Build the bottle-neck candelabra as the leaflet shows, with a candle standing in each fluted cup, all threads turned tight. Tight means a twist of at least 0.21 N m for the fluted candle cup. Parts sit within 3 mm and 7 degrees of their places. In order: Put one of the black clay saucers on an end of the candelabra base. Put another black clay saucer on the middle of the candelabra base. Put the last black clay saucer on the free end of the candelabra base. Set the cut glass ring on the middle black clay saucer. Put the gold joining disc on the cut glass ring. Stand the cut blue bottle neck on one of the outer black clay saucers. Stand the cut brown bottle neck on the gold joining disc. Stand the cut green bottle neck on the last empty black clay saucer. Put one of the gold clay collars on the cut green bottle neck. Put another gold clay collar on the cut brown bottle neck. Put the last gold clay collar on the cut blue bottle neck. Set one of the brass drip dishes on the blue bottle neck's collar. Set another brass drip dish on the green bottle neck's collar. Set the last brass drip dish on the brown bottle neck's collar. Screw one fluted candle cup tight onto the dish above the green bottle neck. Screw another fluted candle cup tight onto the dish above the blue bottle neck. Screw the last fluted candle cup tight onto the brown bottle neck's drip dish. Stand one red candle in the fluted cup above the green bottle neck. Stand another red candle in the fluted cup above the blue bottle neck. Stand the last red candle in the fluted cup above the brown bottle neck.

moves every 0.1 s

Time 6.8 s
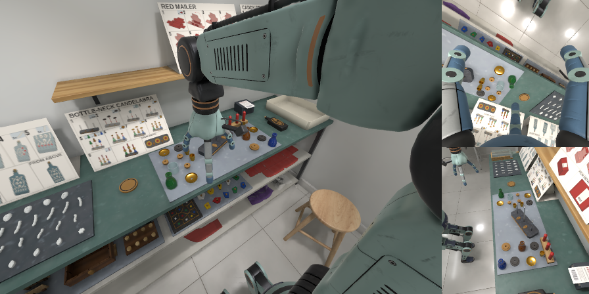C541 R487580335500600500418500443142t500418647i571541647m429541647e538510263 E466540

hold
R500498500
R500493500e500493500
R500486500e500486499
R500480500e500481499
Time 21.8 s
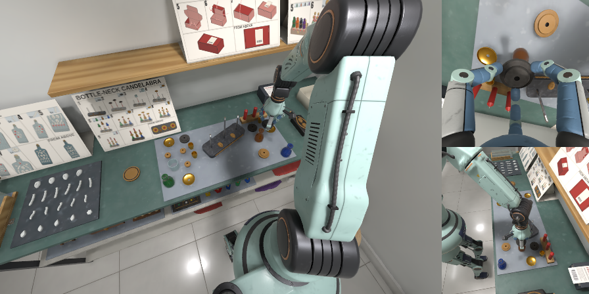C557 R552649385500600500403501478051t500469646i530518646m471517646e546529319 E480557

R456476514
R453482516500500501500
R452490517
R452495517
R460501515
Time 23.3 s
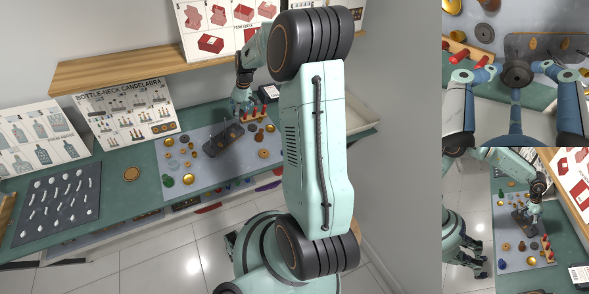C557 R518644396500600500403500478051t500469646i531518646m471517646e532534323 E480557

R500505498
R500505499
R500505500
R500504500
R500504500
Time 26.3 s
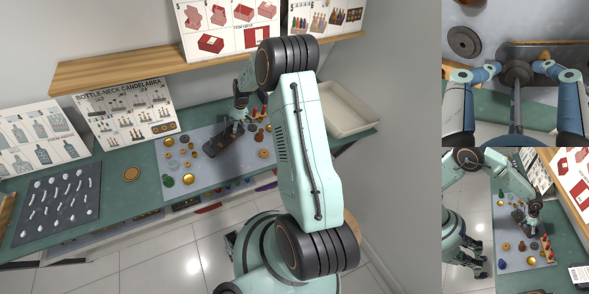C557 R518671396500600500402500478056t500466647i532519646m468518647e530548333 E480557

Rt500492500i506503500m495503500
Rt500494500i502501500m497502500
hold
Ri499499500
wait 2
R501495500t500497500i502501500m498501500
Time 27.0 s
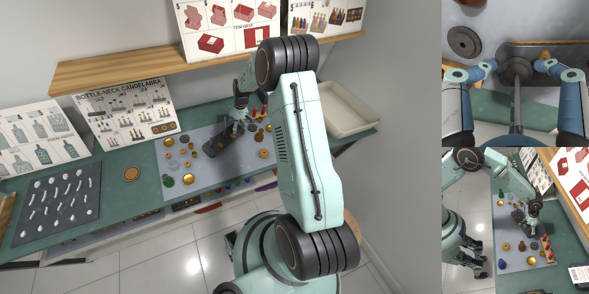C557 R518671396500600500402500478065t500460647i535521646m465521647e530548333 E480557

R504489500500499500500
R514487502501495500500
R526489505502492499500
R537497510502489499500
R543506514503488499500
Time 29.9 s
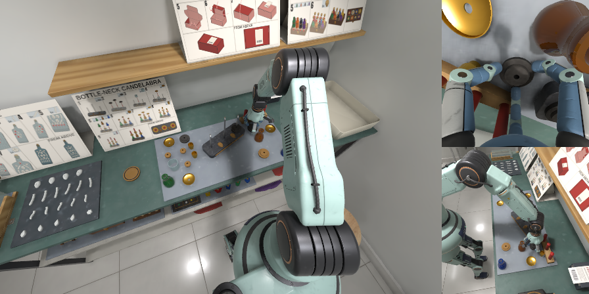C557 R542682404501600505409503458051t500468646i532518646m473517646e542556340 E480557

R499495500t500512496m515490494
R498486500
R495473497t500508497i487493496m511494496
R490461494i489493496m512494495
R486453491500501501500
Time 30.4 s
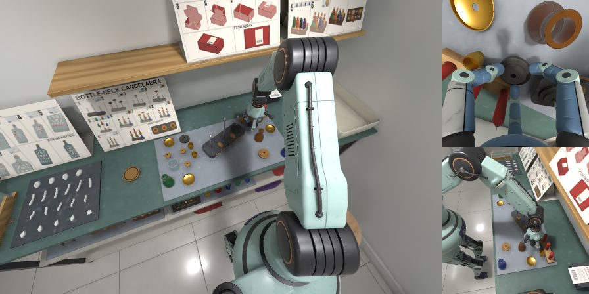C557 R539671402501600506409503459043t500471645i527516645m476513645e540548334 E480557

R484452489499503501500
R483452487499505500500
R481452486499506500500
R477454484499506500500
R473458482499506500500
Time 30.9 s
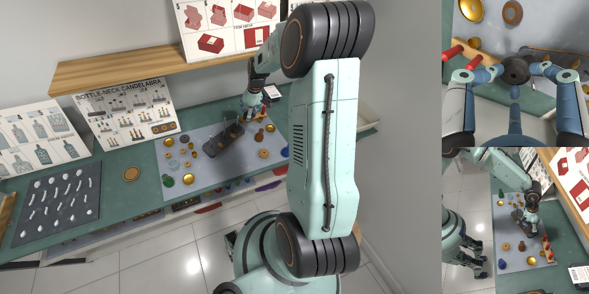C557 R529644395501600506406503467043t500471645i527516645m476513645e536531320 E480557

R467465480499506500500
R462472479499506500500
R458479479500506500500
R456486479500504500500
R463494483499502501500
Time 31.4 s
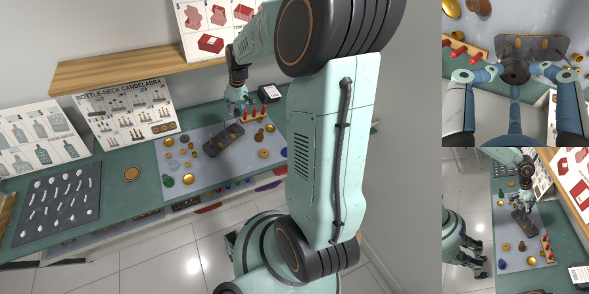C557 R508630384502600506403504477043t500471645i527516645m476513645e529522308 E480557

R473501488
R485506494
R494508497
hold
hold
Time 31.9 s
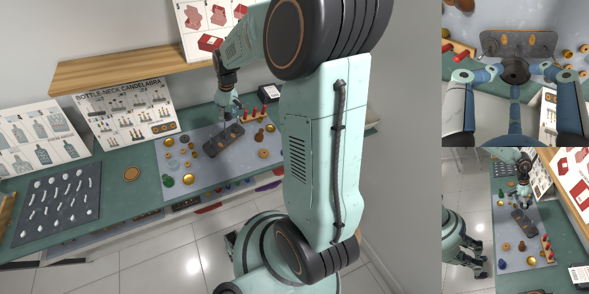C557 R500632380501600505403503478043t500471645i527516645m476513645e526522307 E480557

hold
R499500500503500499500
R498500499506500497500
R497499498507500497500
R497498498507500497500
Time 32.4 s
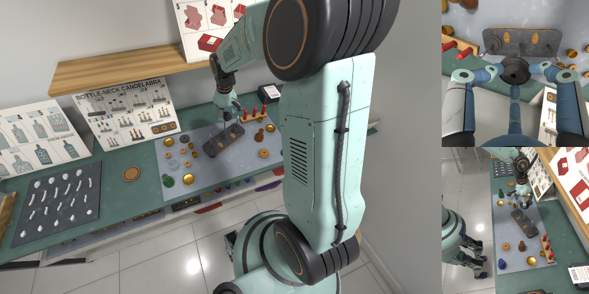C557 R500632380504599512403507478043t500471645i527516645m476513645e526521305 E480557

R498499499505500498500
hold
hold
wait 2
R500501500
R500502500
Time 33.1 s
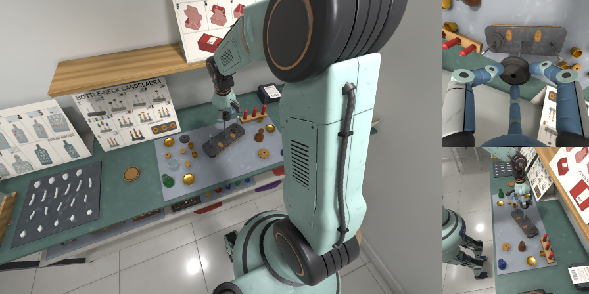C557 R499632380506598517403509478043t500471645i527516645m476513645e525520303 E480557

R500503500
R500504500
R500505500
R500505500
R500505500
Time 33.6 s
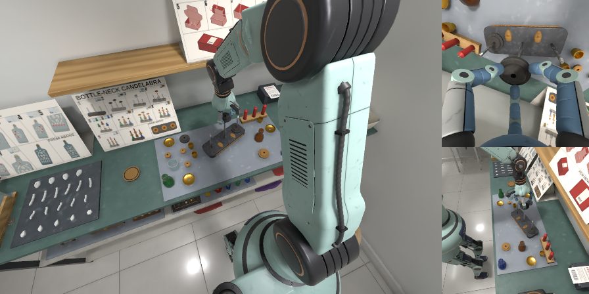C557 R499634380506598516403509478043t500471645i527516645m476513645e525521304 E480557

R500504500
R500504500
R500504500
R500505500
R500504499
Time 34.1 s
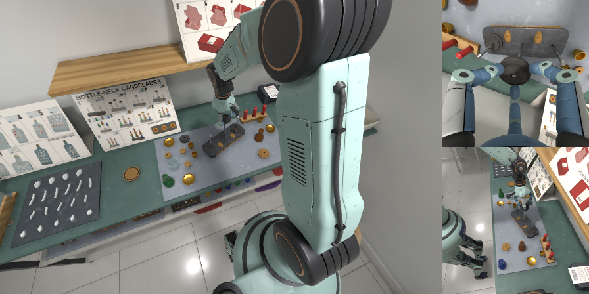C557 R499637380506598517403509478043t500471645i527516645m476513645e524522305 E480557

R500500500
hold
hold
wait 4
R500499499
R500500498
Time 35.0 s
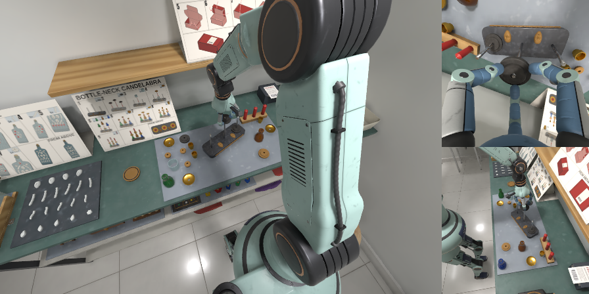C557 R499637380506598516403509478043t500471645i527516645m476513645e524521305 E480557

hold
hold
R501500500
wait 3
R500501501
hold
R499501500
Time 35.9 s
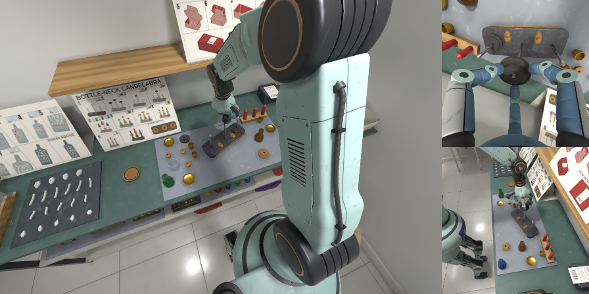C557 R499637380506598516403509478043t500471645i527516645m476513645e524521305 E480557

hold
hold
R501500500
R501501499
R500503500
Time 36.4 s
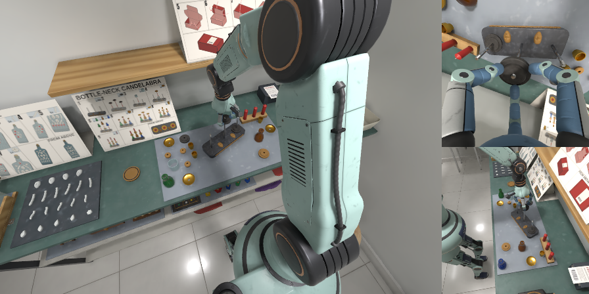C557 R499637380506598517403509478043t500471645i527516645m476513645e524522305 E480557

hold
hold
hold
R500503499
R500507500
R500514500
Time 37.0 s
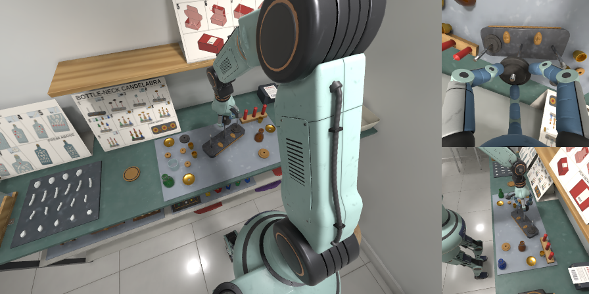C557 R499639380506598516403509478043t500471645i527516645m476513645e524522306 E480557

R500521500
R500528500
R500531500
R500529500
R500523500
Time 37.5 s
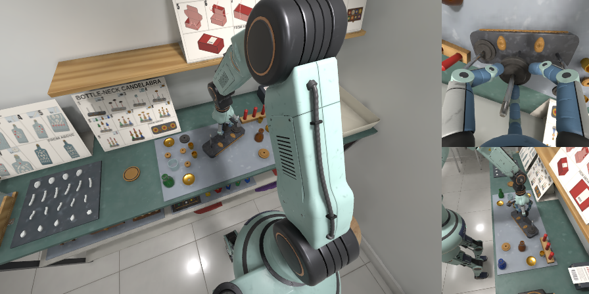C557 R499654379506599516403509478043t500471645i527516645m476513645e521529313 E480557

R500516500
R500510499t500509497
Rt500504498i493495498m507497497
R500501500t500496500i502500500m497503500
Rt500490501i507503501m490507501
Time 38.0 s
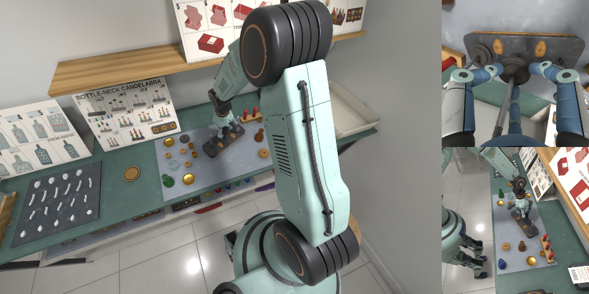C557 R499659379506598517403509478044t500470645i527516645m475513645e520531316 E480557

Rt500489502i508504502m489508502
Rt500492501i507504501
Ri503502501
Rm499501500
hold
hold
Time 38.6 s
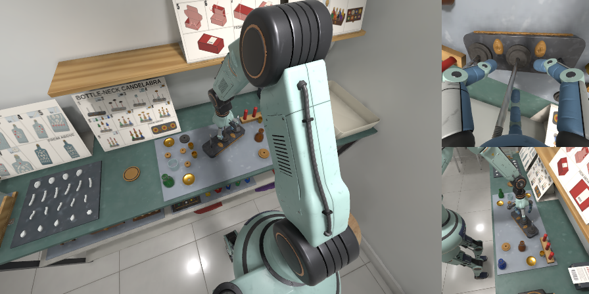C557 R499659380506598516403509478065t500459646i535520647m465520647e520531316 E480557

R500494500t500498500i502501500m498501500
R500486500499500500500
R498476503
R496469507498500501500
R491472511
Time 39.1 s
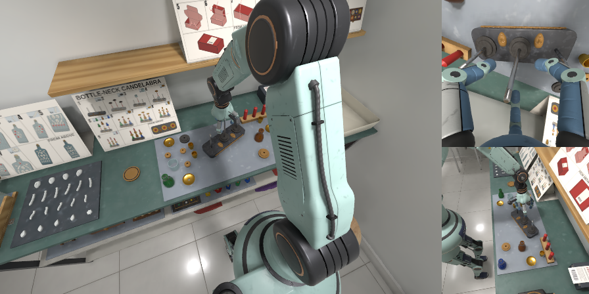C557 R498648382505599515403508478069t500457646i537521647m463521647e521527312 E480557

R485480514498500501500
R477491514498500501500
R470500512498500501500
R462506505497500501500
R455511497497500501500
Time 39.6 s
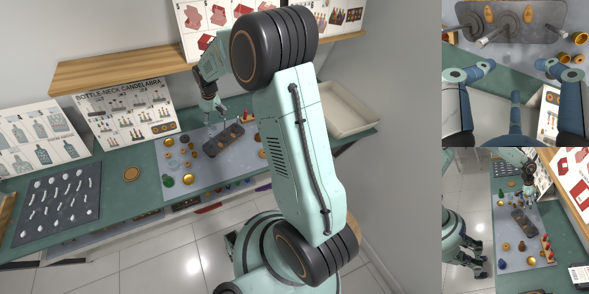C557 R482646386504599510403506478069t500457646i537521647m463521647e516533316 E480557

R452515491497500501500
R452518489497500502500
R455521489497500502500
R456525491497500502500
R459531497497500502500
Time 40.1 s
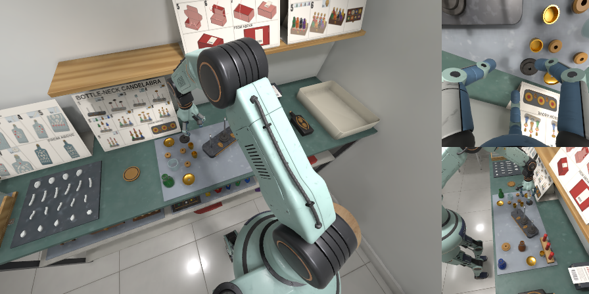C557 R456657380502600504403502478069t500457646i537521647m463521647e502544319 E480557

R463535502497500502500
R471537506497500502500
R479536508498500502500
R489527507
R497517503
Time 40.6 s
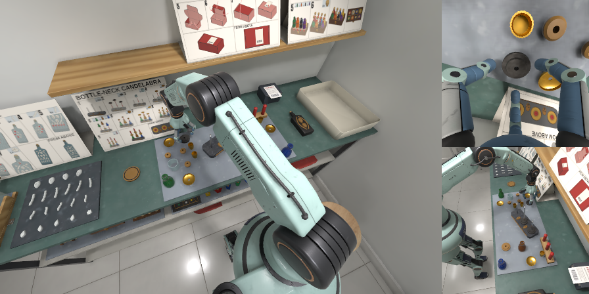C557 R444675382500600500402500478069t500457646i537521647m463521647e492565325 E480557

R500508501
hold
R500500501500500500500
hold
hold
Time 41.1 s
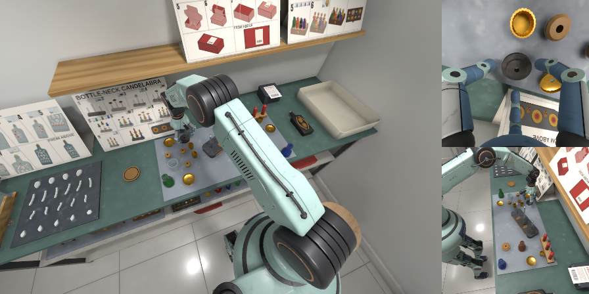C557 R444676383500600500402500478069t500457646i537521647m463521647e492566326 E480557

R500506499
R500512498t500505500i495497500m504497500
R499515498
R499513499t500505500m505497500
R500508500t500505500i495497500m505498500
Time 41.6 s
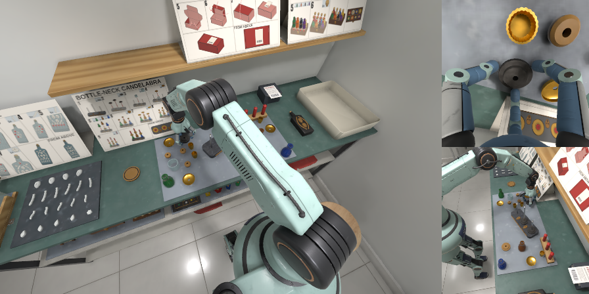C557 R444682382500600500402500478059t500462646i533519647m467518647e491569326 E480557

Rt500505500i495497500m505498500
Rt500505500m505498500
Rt500502500m505497500
Rt500499500i494497499m501500499
Rt500503499i494497498m505497498
Rt500509497i488494496m511494496
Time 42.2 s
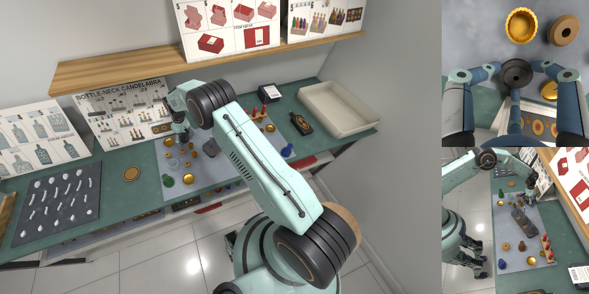C557 R444682382499600499402499478054t500466646i532518647m470517646e491570327 E480557

Rt500514496i482490494m517490494
Rt500514496i481489494m518490494
hold
R500500500i482490494
R501494500
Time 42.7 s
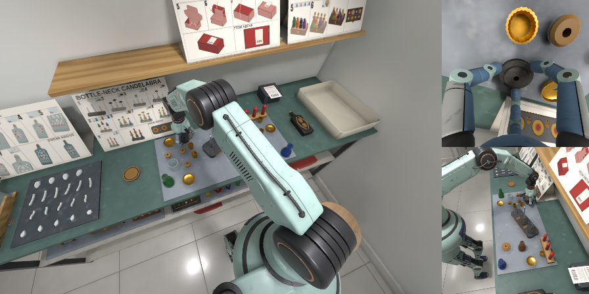C557 R444682382500600499402500478052t500468646i531517646m471517646e491570327 E480557

R502486500
R505473497
R509462494
R515455492
R521454490
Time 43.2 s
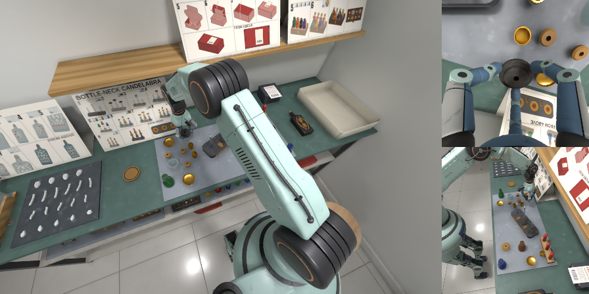C557 R449664379499600500402500478052t500468646i531517646m471517646e495556323 E480557

R526456488
R531459486
R536465483
R541472481
R544480480
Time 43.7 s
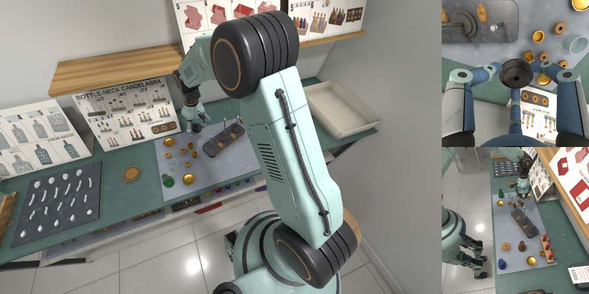C557 R468645371499600500402499478051t500468646i531517646m471517646e509533313 E480557

R544488480
R537496483
R527502487
R516507493
R506508498
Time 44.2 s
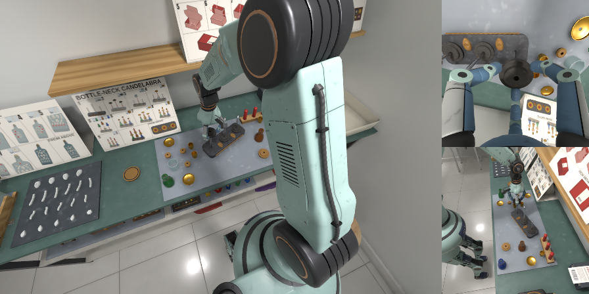C557 R484644365499600500402499478051t500468646i531517646m471517646e518524307 E480557

R501505500
hold
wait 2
R499501500
R499503501
R499504501
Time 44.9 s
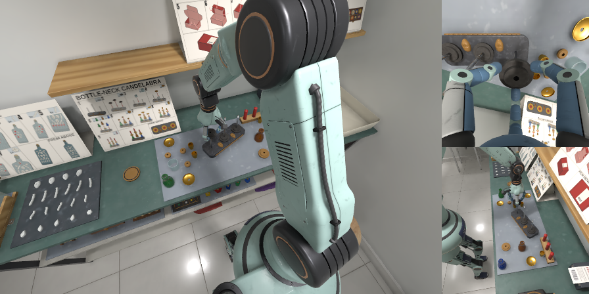C557 R483646365500600500402500478051t500468646i531517646m471517646e517525308 E480557

R500504500
R500504500i481491494m516489494
R500505500
R500505500
R500504500
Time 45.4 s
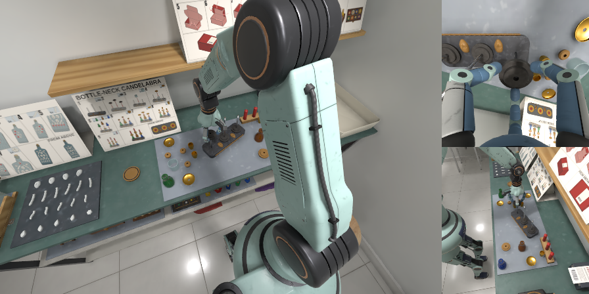C557 R483648365500600500402500478051t500467646i530517646m470516646e517526309 E480557

R500504500
R500505500
R500505500
R500504500
hold
